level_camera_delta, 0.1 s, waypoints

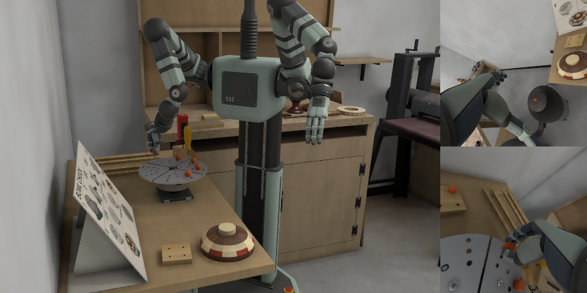R -244 501 1455, -1 100 -1, -56 0 83, 13, tips 13 25 104, 20 49 105, 5 51 105, -8 36 47. L 259 336 1089, 1 100 0, 28 0 96, 81, tips 13 31 88, 18 -110 90, 4 -111 90, -11 -111 88. Base. Camera 654, 0 32 95, 100 -1 0

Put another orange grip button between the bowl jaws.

R515505506500509499487t500516495i499493498m500492496r500499501 L499500500500501500500t500500500i500500500m500501500r500500500 B500500501
